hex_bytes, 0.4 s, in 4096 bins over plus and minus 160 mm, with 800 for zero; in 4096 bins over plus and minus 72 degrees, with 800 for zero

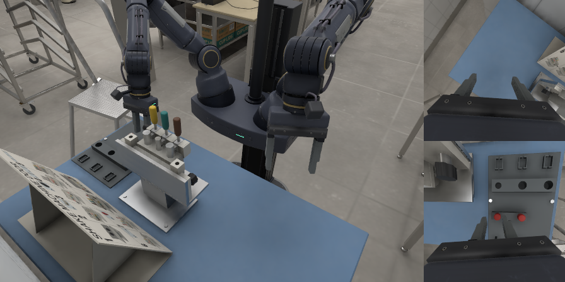R -231 615 757, -5 97 -24, -85 9 51, 34. L 168 443 431, -4 94 -34, -99 0 11, 80. Base. Camera 710, 0 66 75, 100 0 0

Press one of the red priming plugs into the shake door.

7A682D8BE7E481169DB1B800800800800800800462800800800
